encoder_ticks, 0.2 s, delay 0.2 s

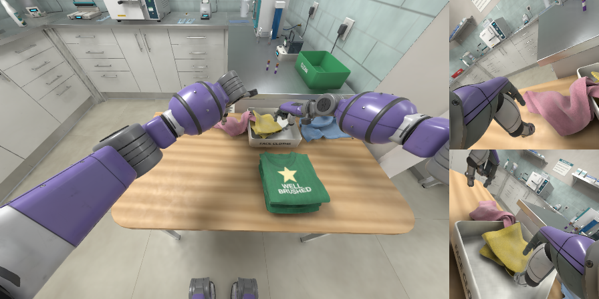R joints 97 47 -90 67 98 -27 -20, 663 -248 858, 15 8 -99, 85 50 17, 26, tips 15 18 124, 15 75 126, 6 44 74, -10 40 66. L joints 88 4 -63 65 16 -88 75, 655 18 900, 4 2 -100, -90 -44 -5, 27, tips 15 -17 125, 15 -76 126, 6 -43 74, -10 -40 66. Torso joints 432. Base. Head 0 52. Camera 161 0 1308, 62 0 -78, 0 -100 0
3152,2580,1027,2808,3164,1740,1824,26,15,18,124,15,75,126,6,44,74,-10,40,66,3055,2099,1333,2789,2231,1041,2898,27,15,-17,125,15,-76,126,6,-43,74,-10,-40,66,432,0,0,2048,2047,2636

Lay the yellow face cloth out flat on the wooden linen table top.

3118,2561,1041,2773,3184,1758,1781,26,15,18,124,15,76,125,6,44,75,-10,40,65,3089,1959,1229,2521,2256,1116,3049,27,15,-17,125,15,-76,126,6,-43,75,-10,-40,66,433,0,0,2048,2047,2636
